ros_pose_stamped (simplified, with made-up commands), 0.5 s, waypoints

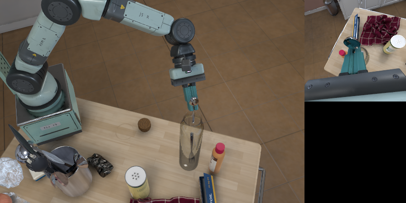R 480 -375 393, -7 -70 -71, -99 10 0, 4. Camera 254 -817 1115, 13 57 -81, 95 -31 -7
pose: {position: {x: 0.4804, y: -0.3748, z: 0.3934}, orientation: {x: 0.620, y: -0.685, z: 0.255, w: 0.284}}
gripper: {position: 0.0039}

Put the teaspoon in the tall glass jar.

pose: {position: {x: 0.4802, y: -0.3748, z: 0.3664}, orientation: {x: 0.620, y: -0.685, z: 0.255, w: 0.284}}
gripper: {position: 0.0439}
